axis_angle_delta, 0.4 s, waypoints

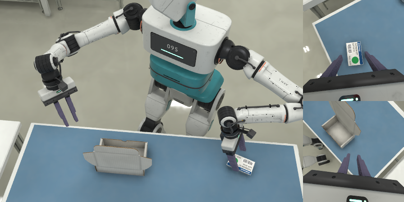R 549 -222 198, 15 31 -94, 91 -42 0, 29. L 274 399 46, -3 37 -93, 100 9 0, 91. Base. Camera 994 422 1270, -51 -32 -80, -52 86 -1

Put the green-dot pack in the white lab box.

left position: -0.2 1.1 -2.5
base: 0.0 0.0 0.0
